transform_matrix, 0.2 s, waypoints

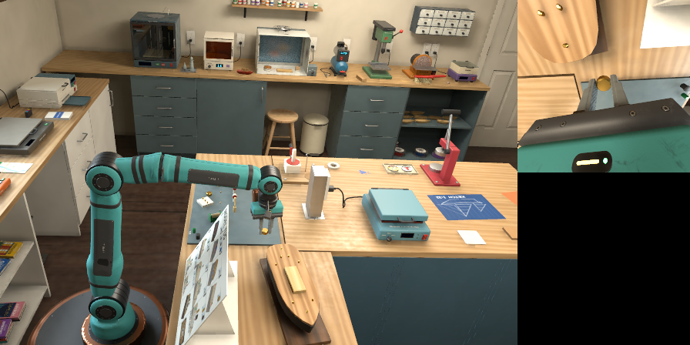R 667 25 131, 0 1 -100, -98 -19 0, 25. Base. Camera 536 -1240 1127, 6 86 -51, 100 -4 6
matrix: 0.186 -0.983 -0.002 0.667 -0.982 -0.186 0.010 0.025 -0.011 0.000 -1.000 0.131; gripper: 0.025
base: 0.000 0.000 0.000

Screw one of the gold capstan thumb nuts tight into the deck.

matrix: 0.186 -0.983 0.003 0.716 -0.983 -0.186 0.004 -0.021 -0.003 -0.004 -1.000 0.136; gripper: 0.015
